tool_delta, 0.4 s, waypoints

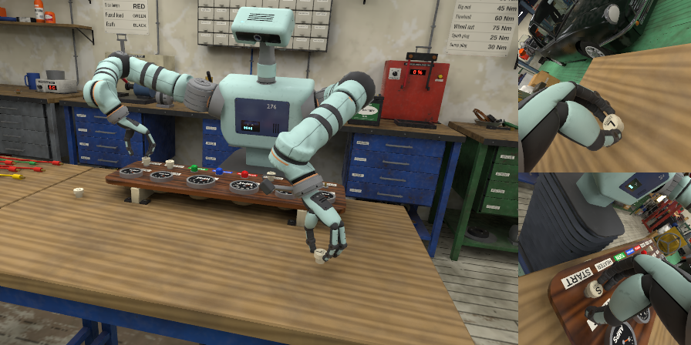R -356 289 1042, 0 100 1, 99 0 16, 35, tips 13 16 104, 20 63 105, 5 64 105. L 142 343 594, 0 100 -1, -77 1 63, 19, tips 13 -22 104, 21 -54 105, 5 -55 105. Base. Camera 390, 2 30 95, 100 -6 0

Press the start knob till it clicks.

R501496500500499500500t500500500i500500500m500500500 L501501497500500500485t501487497i498508497m500505498 B500500500
